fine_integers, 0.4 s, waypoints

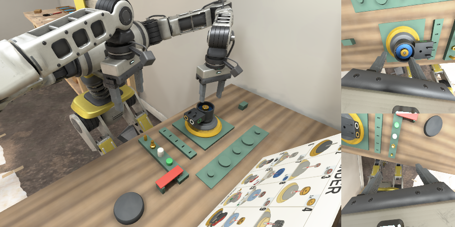R 278 -112 1007, -1 0 -100, 26 -97 -1, 92. L 399 151 920, 0 0 -100, -49 -87 0, 60. Base. Camera 639 -371 1289, -50 60 -63, 78 63 -1
27794,-11240,100704,-31093,-4076,93,9200,39934,15107,92012,-30372,7953,-44,6050,0,0,0

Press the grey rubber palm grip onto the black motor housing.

32657,-17315,94417,-31421,72,26,9200,41993,21890,92509,-31360,-1717,-58,2821,-11,-1,0
